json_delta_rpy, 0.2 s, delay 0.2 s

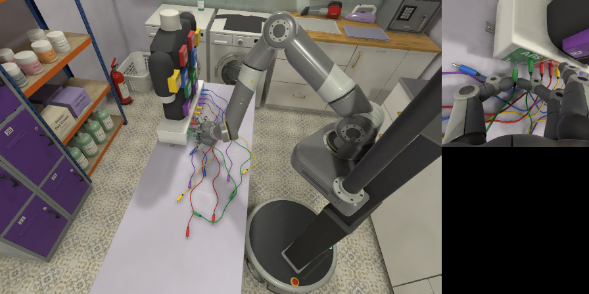R 586 311 50, 72 11 -69, 60 -59 54, 4, tips 0 -15 159, 30 94 177, 0 12 161, -30 103 174. Base. Camera -99 689 887, 51 -39 -76, -58 -82 3

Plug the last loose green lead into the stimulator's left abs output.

{"arm": {"position": {"x": 0.3, "y": 0.2, "z": 0.3}, "grip": 0.00, "thumb": {"thumb_x": 0.0, "thumb_y": -6.0, "thumb_z": 4.0}, "index": {"index_x": 0.0, "index_y": -3.2, "index_z": 1.1}, "middle": {"middle_x": 0.0, "middle_y": 9.0, "middle_z": 7.0}, "ring": {"ring_x": 0.0, "ring_y": -3.0, "ring_z": 1.4}}}
